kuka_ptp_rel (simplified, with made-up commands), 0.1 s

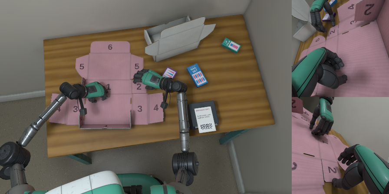R joints 40 20 -11 67 80 -68 -69, 616 -148 831, 20 41 -89, 41 79 45, 50, tips 12 11 124, 21 77 125, 4 77 126, -12 77 122, -28 79 109. L joints 64 31 -63 81 76 -62 -28, 553 58 818, -2 5 -100, -39 92 6, 23, tips 15 -28 124, 21 -65 125, 4 -65 125, -12 -66 122, -28 -69 109. Torso joints 238. Base. Camera 127 -153 2111, 31 -1 -95, -4 -100 0

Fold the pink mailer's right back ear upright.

R: PTP_REL {A1 0.01, A2 0.06, A3 0.01, A4 0.18, A5 -0.02, A6 -0.06, A7 0.17}
R: GRIP(35.3)
R: SET_thumb({thumb_x 0.2, thumb_y 1.1, thumb_z 0.0})
L: PTP_REL {A1 -0.02, A2 0.05, A3 0.01, A4 0.09, A5 -0.01, A6 0.01, A7 0.04}
L: GRIP(34.2)
